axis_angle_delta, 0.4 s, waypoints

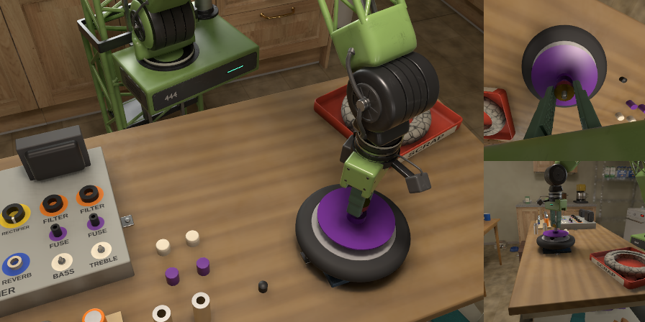R 805 -47 115, 0 0 -100, 33 -94 0, 31. Base. Camera 1106 -507 769, -55 40 -73, 58 81 0

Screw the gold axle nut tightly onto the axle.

position: 0.0 0.0 0.0; rotation: 0.00 0.00 -1.00 0.7; gripper: 4.2
base: 0.0 0.0 0.0
